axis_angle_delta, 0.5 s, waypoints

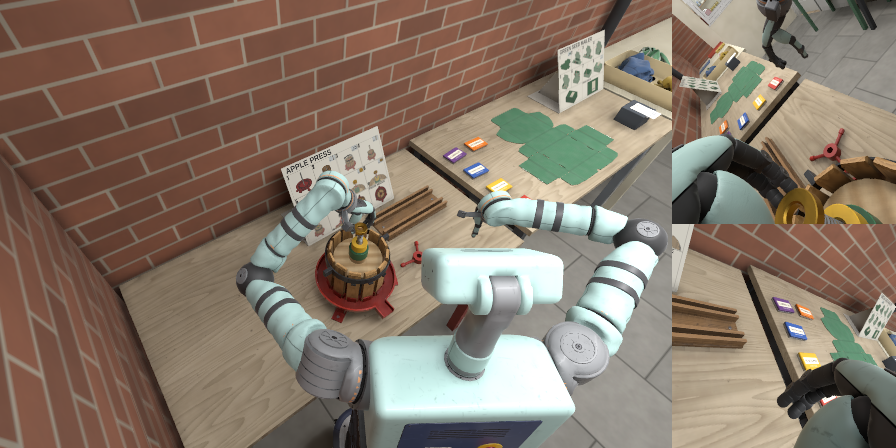R 530 -219 243, 0 0 -100, 92 -38 0, 59, tips 13 3 104, 18 75 105, 4 75 105. L 474 137 305, -1 1 -100, -52 86 1, 33, tips 13 -15 104, 18 -61 105, 3 -60 105. Base. Camera -179 249 1092, 64 -4 -76, -3 -100 3

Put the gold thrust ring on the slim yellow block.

right position: -0.1 0.0 0.0; rotation: 0.62 -0.42 0.66 0.8; gripper: 5.9; thumb: 0.0 0.0 0.0; index: 0.0 0.0 0.0; middle: 0.0 0.0 0.0
left position: 0.0 -0.3 -0.7; rotation: -0.28 -0.08 -0.96 1.3; gripper: 1.9; thumb: 0.1 -1.4 -0.3; index: -0.1 0.9 -0.2; middle: 0.0 0.5 -0.1
base: 0.0 0.0 0.0
